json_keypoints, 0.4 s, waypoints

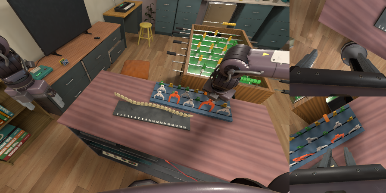R 477 -392 211, 30 -34 -89, -76 -65 -1, 32. L 473 367 264, 0 0 -100, 0 -100 0, 110. Base. Head -7 50. Camera 133 -7 676, 64 -7 -77, -11 -99 0
{"right": {"points": [440.9, -350.7, 318.3, 496.7, -374.5, 211.6, 457.4, -408.6, 211.3]}, "left": {"points": [473.3, 367.1, 384.1, 473.0, 302.0, 264.2, 472.9, 432.0, 264.0]}, "base": [0.0, 0.0, 0.000], "head": [-0.114, 0.869]}

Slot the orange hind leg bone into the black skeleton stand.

{"right": {"points": [428.4, -395.9, 287.1, 496.9, -401.2, 185.4, 473.3, -447.5, 185.2]}, "left": {"points": [473.3, 365.2, 384.9, 473.0, 300.1, 264.9, 472.9, 430.1, 264.8]}, "base": [0.1, 0.1, 0.000]}
